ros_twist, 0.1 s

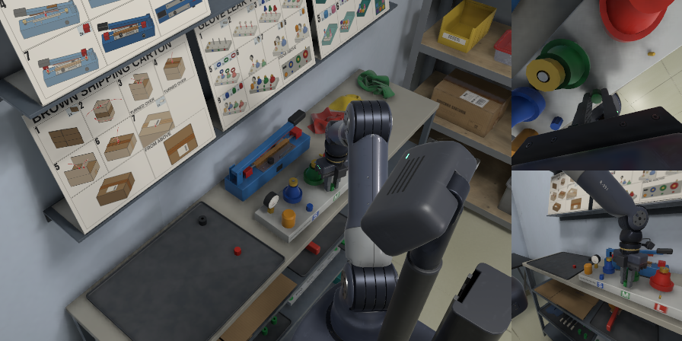R 385 -363 902, -1 0 -100, -42 -91 0, 20. Base. Camera -157 665 2114, 45 -54 -71, -77 -64 0

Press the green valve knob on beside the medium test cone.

twist: {linear: {x: 0.000, y: 0.001, z: -0.042}, angular: {x: 0.00, y: 0.00, z: 0.00}}
gripper: {position: 0.010}
cmd_vel: {linear: {x: 0.000, y: 0.000}, angular: {z: 0.00}}
